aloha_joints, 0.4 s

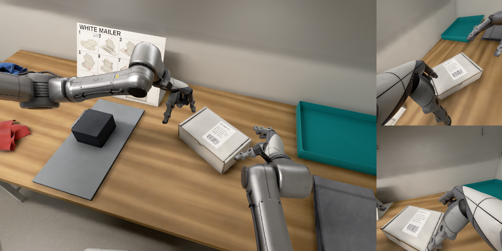R joints 35 38 -48 90 53 -27 51, 713 -96 171, 1 70 -71, 99 11 12, 104, tips 9 -10 133, 25 113 135, 7 112 135, -11 113 131. L joints 30 30 -38 109 29 -84 57, 621 124 186, -17 -22 -96, -99 2 17, 72, tips 9 10 133, 16 -110 135, 7 -47 80, -11 -44 71. Torso joints 902. Base. Camera 265 -282 754, 46 47 -76, 74 -67 3
[0.527, 0.517, -0.655, 1.910, 0.505, -1.468, 0.991, 0.70, 0.009, 0.010, 0.133, 0.016, -0.110, 0.135, 0.007, -0.047, 0.080, -0.011, -0.044, 0.071, 0.607, 0.669, -0.840, 1.575, 0.918, -0.470, 0.892, 1.00, 0.009, -0.010, 0.133, 0.025, 0.113, 0.135, 0.007, 0.112, 0.135, -0.011, 0.113, 0.131, 0.902, 0.000, 0.000, 0.000]

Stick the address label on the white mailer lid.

[0.527, 0.517, -0.655, 1.910, 0.505, -1.469, 0.991, 0.70, 0.009, 0.010, 0.133, 0.016, -0.112, 0.135, 0.007, -0.047, 0.080, -0.011, -0.044, 0.071, 0.604, 0.666, -0.838, 1.577, 0.912, -0.471, 0.895, 1.00, 0.009, -0.009, 0.133, 0.025, 0.112, 0.134, 0.007, 0.112, 0.135, -0.011, 0.113, 0.131, 0.902, 0.000, 0.000, 0.000]
